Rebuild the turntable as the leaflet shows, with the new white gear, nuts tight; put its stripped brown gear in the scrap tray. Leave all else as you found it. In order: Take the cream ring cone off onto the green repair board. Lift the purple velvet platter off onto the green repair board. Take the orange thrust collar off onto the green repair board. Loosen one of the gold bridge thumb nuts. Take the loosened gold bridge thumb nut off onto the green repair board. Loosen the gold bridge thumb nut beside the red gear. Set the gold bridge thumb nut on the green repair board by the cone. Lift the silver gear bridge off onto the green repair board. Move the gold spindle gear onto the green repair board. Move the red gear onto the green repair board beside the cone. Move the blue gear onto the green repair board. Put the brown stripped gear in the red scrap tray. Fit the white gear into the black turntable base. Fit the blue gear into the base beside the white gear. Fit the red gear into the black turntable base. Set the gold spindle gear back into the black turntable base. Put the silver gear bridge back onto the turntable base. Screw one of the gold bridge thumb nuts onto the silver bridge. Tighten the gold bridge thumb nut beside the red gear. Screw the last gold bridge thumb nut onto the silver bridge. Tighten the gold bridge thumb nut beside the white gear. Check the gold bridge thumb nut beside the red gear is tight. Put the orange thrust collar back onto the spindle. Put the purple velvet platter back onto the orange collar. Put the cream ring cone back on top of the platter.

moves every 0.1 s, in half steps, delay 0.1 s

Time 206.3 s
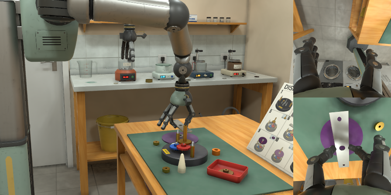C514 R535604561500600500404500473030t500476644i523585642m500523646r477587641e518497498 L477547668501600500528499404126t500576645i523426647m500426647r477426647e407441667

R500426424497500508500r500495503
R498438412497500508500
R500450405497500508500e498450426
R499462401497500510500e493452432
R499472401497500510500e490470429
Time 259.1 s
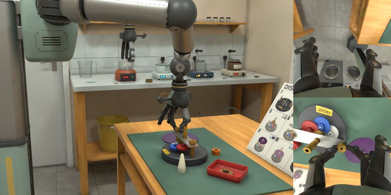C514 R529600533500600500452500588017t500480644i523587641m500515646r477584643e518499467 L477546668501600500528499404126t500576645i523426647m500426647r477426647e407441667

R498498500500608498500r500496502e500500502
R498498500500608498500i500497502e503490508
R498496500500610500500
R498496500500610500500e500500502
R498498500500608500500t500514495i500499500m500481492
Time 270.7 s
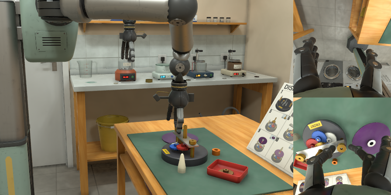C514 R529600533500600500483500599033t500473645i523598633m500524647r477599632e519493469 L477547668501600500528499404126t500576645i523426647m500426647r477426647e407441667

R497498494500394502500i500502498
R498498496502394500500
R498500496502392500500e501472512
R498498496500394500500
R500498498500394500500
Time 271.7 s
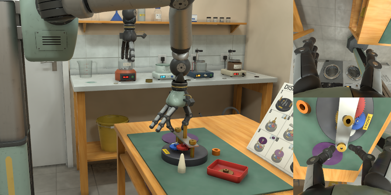C514 R529600533500600500418500443033t500474645i523602629m500524647r477602629e519482475 L477547668501600500528499404126t500576645i523426647m500426647r477426647e407441667

R500498498500438500500t500506500m500495500
R498500498500478500500t500503500m500498500
Rt500506498i500499502m500491497r500499501
Rt500513495i500496503m500481492r500496503
R498498496500510500500t500519492i500494505m500473487r500494505
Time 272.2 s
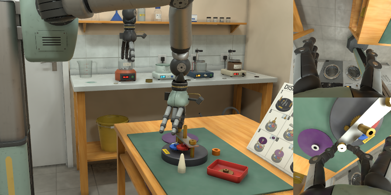C514 R529600533500600500454500411021t500479645i523602629m500518647r477602630e519482475 L477547668501600500528499404126t500576645i523426647m500426647r477426647e407441667

R498498498500550500500i500494505m500475488r500494505
R498498498500592498500t500519492i500494505m500475488r500494505
R496498498500612498500i500494505r500494505
R496498498500616500500t500518493i500493505r500493505e499528488
R496498498500618500500i500493504
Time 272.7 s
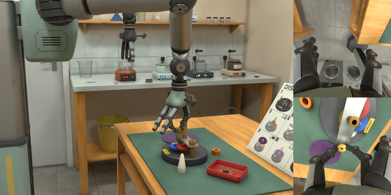C514 R529600533500600500413500451018t500481645i523594636m500516646r477594636e519487472 L477547668501600500528499404126t500576645i523426647m500426647r477426647e407441667

R496498498500616500500i500493504m500475489
R496498500500616500500i500493504r500497502e499528492
R496498500500614500500t500517493i500493504m500476489r500497502
R496496500500614498500i500493504m500477489
R498498500498618500500e498524496
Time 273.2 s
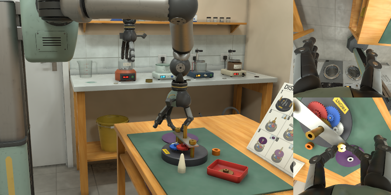C514 R529600533500600501416500554018t500480645i523584642m500516646r477588641e519494469 L477547668501600500528499404126t500576645i523426647m500426647r477426647e407441667

R498498500500616500500t500517493m500478490
R498496500500614500500e498520496
R498498500500616500500t500516494
R498498500500616498500t500512495m500483493e500510504
R498496500500616498500t500504499m500494498
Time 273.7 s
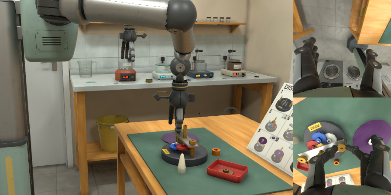C514 R529600533500600500511500599018t500480645i523579645m500516646r477586642e518500467 L477546668501600500528499404126t500576645i523426647m500426647r477426647e407441667

R498496500500606500500t500499500m500500501e500496504
R498498500500566500500m500501500
R498498500500512500500t500499500
R498498498500460500500m500501499e503488506
R498498498500422500500t500498499m500502499
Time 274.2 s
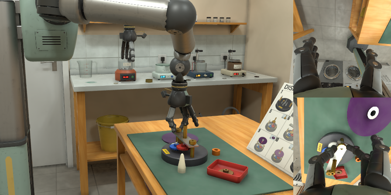C514 R529600533500600500572500569022t500478645i523579645m500518646r477586642e518500467 L477547668501600500528499404126t500576645i523426647m500426647r477426647e408441667

R498498498500404500500t500495500i500508496m500506500r500505496
R498498498500402502500t500494499i500514492r500508494e503478512
R498500496500404502500t500496500i500514492r500510493
R498498496502404500500t500499500i500511492r500512491
R498498496502402500500i500509493r500509493
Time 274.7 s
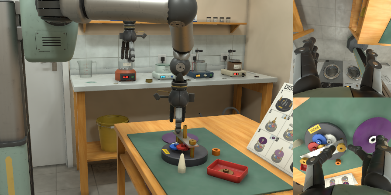C514 R529600534500600500497500600032t500473645i523591639m500523646r477593637e519495469 L477547668501600500528499404126t500576645i523426647m500426647r477426647e407441667

R498498496500404500500t500501500i500509492m500499500r500506495
R498500496500404500500t500504500m500496500r500503497
R498498498500410500500t500505500
R498498498500442500500m500496500
Rt500504500m500496500
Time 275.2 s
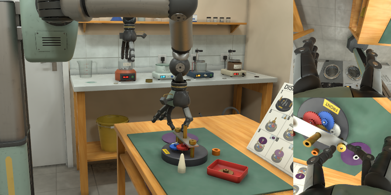C514 R529600533500600500420500560028t500476645i523602630m500521646r477601631e519490471 L477546668501600500528499404126t500576645i523426647m500426647r477426647e407441667

Rt500499500m500496500
Rt500502499i500500501m500497499
Rt500510497i500498502m500488495r500501499
R498500498500518500500t500518493i500495505m500476488r500498501
R500500498500550500500t500522490i500494505m500471484r500496503
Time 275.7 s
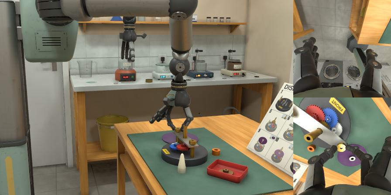C514 R529600533500600500416500554019t500479644i523602630m500516645r477598633e519490471 L477547668501600500528499404126t500576645i523426647m500426647r477426647e407441667

R500498498500572500500t500521491i500494505m500472485r500495504e500514496 Le506498499
R498498498500578500500t500522491i500494505m500471485r500497502
R498498498500560500500i500494505r500498501
R498498498500530500500i500493505r500498501
Rr500496502
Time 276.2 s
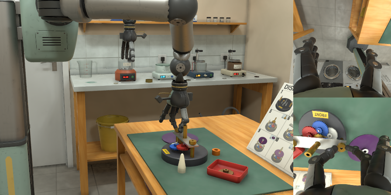C514 R529600533499600500459500591017t500480644i523593637m500515645r477590639e519494469 L477547668501600500528499404126t500576645i523426647m500426647r477426647e407441667

Rr500494503
Ri500497502r500494503
R498498498500526498500i500497502r500494503
R498498498500570498500r500494503e500512500
R498498498500576500500
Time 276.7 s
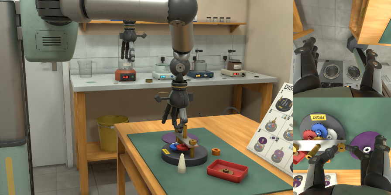C514 R529600533500600500474500596017t500480644i523587641m500515645r477582643e519495469 L477547668501600500528499404126t500576645i523426647m500426647r477426647e407441667

R498496498500540500500
R498498498500510500500
hold
hold
R498498498500534500500
R498498498500562500500
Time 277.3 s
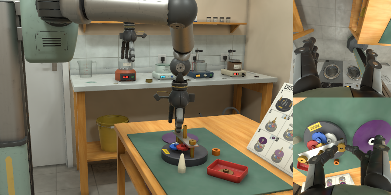C514 R529600533500600500500500600017t500480644i523586642m500515645r477579645e519496468 L477546668501600500528499404126t500576645i523426647m500426647r477426647e407441666

R498496498500548498500
hold
R498498500500504500500
hold
hold
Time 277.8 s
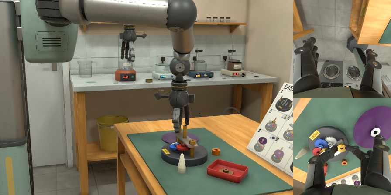C514 R529600533500600500529500596018t500480644i523586642m500515645r477579645e518498468 L477546668501600500528499404126t500576645i523426647m500426647r477426647e407441666

R498496498t500516494m500477490r500499500
Rt500506498m500492497
Rt500499500m500499500r500501500
R498494498m500501500r500501500
R498482498
R500468496500498500500t500500499m500500499
R501454490500486500500t500497500i500502499m500504500r500503499e499464490
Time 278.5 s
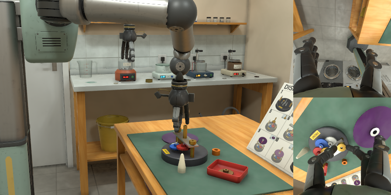C514 R529599534500600500530500595021t500478644i523586642m500517646r477579645e518498467 L477547668501600500528499404126t500576645i523426647m500426647r477426647e407441666

R504444481500472500500t500493501i500509494m500509501r500513493e501442488
R508446465500448500500t500494501i500508495r500514492e495434476
R509456453500424500500i500512491m500506501r500512492e490448465
R512468446500410502500r500509493e488464459
R514478442500404502500m500502500r500508493e486472459
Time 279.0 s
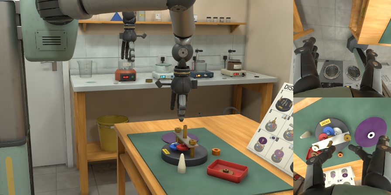C514 R531586527500600500491500600034t500473645i523595636m500525646r477592638e517484461 L476547668501600500528499404126t500576645i523426647m500426647r477426647e408441667

R514488440500402500500t500499500i500504496r500508494e486478459
R514496442500402500500m500501500
R514502442500402500500i500502498
R514510442500402500500
R512518446500408500500
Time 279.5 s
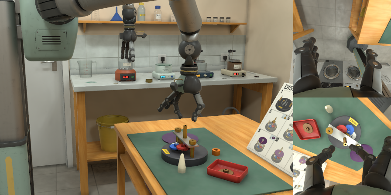C514 R535583512500600500415500553037t500472645i523602630m500527646r477602629e513479449 L477546668501600500528499404126t500576645i523426647m500426647r477426647e408441667

R509524453500418500500
R506532463500438500500
R503536475500460500500
R501530488500480500500
R500518498
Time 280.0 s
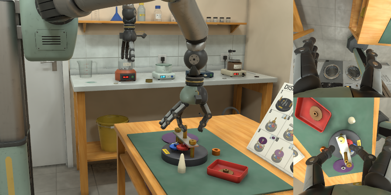C514 R538591500500600500401500489037t500472645i523602629m500527646r477602629e510481443 L477546668501600500528500404126t500576645i523426647m500426647r477426647e408441667

R498508498
hold
hold
R498500500
hold
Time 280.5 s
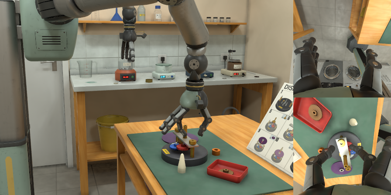C514 R538594500500600500401500487037t500472645i523602629m500527646r477602629e510482443 L477546668501600500528500404126t500576645i523426647m500426647r477426647e408441667

hold
R498498498
hold
R498500498
R500514498
R500528500t500502500m500499500
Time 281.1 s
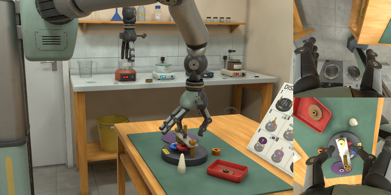C514 R538594500500600500401500487037t500472645i523602629m500527646r477602629e511482444 L477546668501600500528500404126t500576645i523426647m500426647r477426647e408441667

R500528500t500505500m500495500e505526508
R500522498t500508500m500492500e502528504
R498512496t500504500e500520498
Rt500506499i500498501m500492498r500499501
Rt500501500i500501500m500499500r500500499
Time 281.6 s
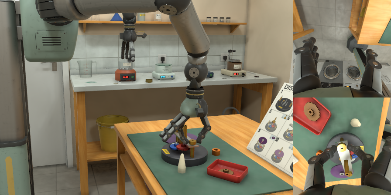C514 R539600500500600500401500487024t500477645i523602629m500520646r477602629e511488444 L477547668501600500528499404126t500576645i523426647m500426647r477426647e408441667

Rt500499500
Rt500508497i500499501m500488496r500498501
Rt500517493i500495504m500475489r500497503
Rt500523490i500494505m500468483r500496504
Ri500494505m500470484r500494505
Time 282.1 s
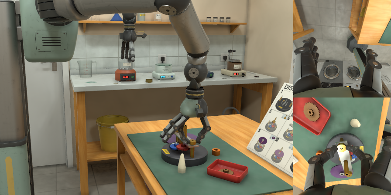C514 R538600500500600500401500487019t500479644i523600631m500516645r477600631e511488444 L477546668501600500528500404126t500576645i523426647m500426647r477426647e407441667

Ri500494505m500469484r500494505
Ri500493505r500494505
Ri500493504r500493504
Ri500493504r500493504
Ri500493504r500493504
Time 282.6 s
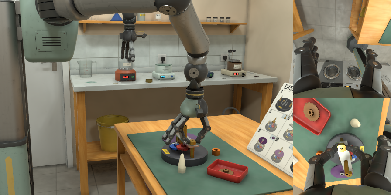C514 R539600500500600500401500487018t500480644i523590639m500516645r477590638e511488444 L477546668501600500528500404126t500576645i523426647m500426647r477426647e407441667

Ri500493504r500493504
Ri500494503r500493504
R498496500i500494503r500493504
Ri500495503r500494503
hold
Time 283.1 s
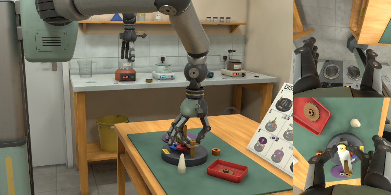C514 R539600500500600500401500487018t500480644i523581643m500516645r477581644e511488444 L477546668501600500528500404126t500576645i523426647m500426647r477426647e407441667

hold
R498496500500532500500
R496496500500560500500
R496496500500544500500
R498496498500516500500t500519492i500499500m500474487
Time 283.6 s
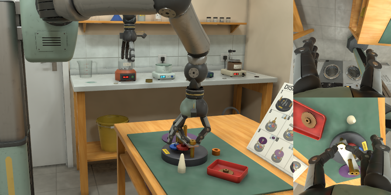C514 R538600500500600500401500514017t500480644i523578645m500515645r477578645e511489443 L477546668501600500528500404126t500576645i523426647m500426647r477426647e407441667

Rt500521491m500471485
hold
R498496498500506498500
R498496498500534498500
R498498500500560500500
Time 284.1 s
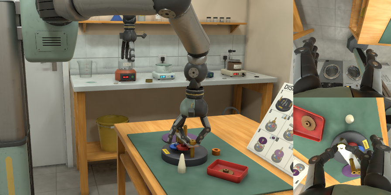C514 R538600500500600500402500521017t500480644i523577645m500515645r477578645e511490443 L477546668501600500528500404126t500576645i523426647m500426647r477426647e407441667

R498498500500546500500
hold
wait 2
R498496498t500511496m500484493
Rt500501500m500499500
Rt500499500m500501500
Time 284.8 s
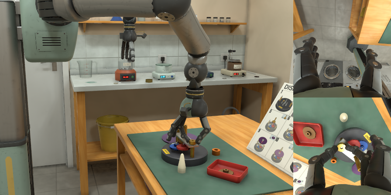C514 R539600500500600500410500544018t500480644i523577645m500516645r477578645e510491442 L477546668501600500528500404126t500576645i523426647m500426647r477426647e407441667

R496494498
R496482498t500499500
R500468500500502500500m500500499e500478504
R507452507500508500500t500496500i500503499m500505500r500503499
R516442514500516500500t500491500i500513493m500511501r500513493
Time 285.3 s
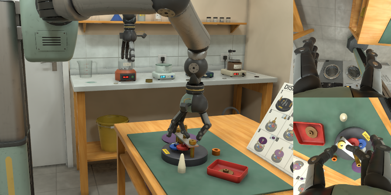C514 R539595500500600500411500546022t500478644i523577645m500517645r477578645e510489442 L477546668501600500528500404126t500576645i523426647m500426647r477426647e408441667

R529450527500528500500t500492500i500514492r500516491
R546464539498542500500i500514492m500507501r500515491
R560488552498556500500i500512492r500512491
R569512561500564500500i500510493m500502500r500509493
R569538561500564500500i500508494r500504496
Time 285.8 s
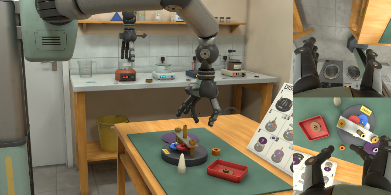C514 R551586511500600500434500576040t500470644i523596635m500528647r477597634e514486451 L477546668501600500528500404126t500576645i523426647m500426647r477426647e408441667

R560558554500556498500
R543572540500542498500i500502498r500503497
R529576525500528498500
R515568510500516498500i500502498
R504556504i500503497e499532532
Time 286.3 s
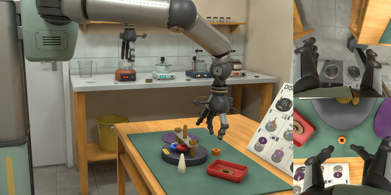C514 R564604523499600500471500596042t500469644i523600631m500529646r477602630e519499473 L477547668501600500528499404126t500576645i523426647m500426647r477426647e407441667

R500536498502502498500
R500522498
hold
hold
R498500496
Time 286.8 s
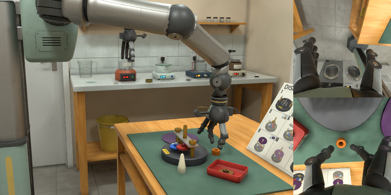C514 R565612523500600500473499596042t500469644i523600631m500529646r477602629e519504477 L477546668501600500528499404126t500576645i523426647m500426647r477426647e407441667

hold
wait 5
R498498496
hold
hold
hold
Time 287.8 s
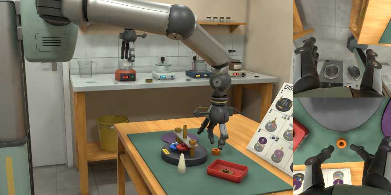C514 R565612523500600500473499596042t500469644i523600631m500529646r477602629e519504476 L477547668501600500528499404126t500576645i523426647m500426647r477426647e407441667

R498514496
R500530496t500501500i500502498m500499500
R500532496t500504500m500495500
R500524498
R496514498t500504500m500495500
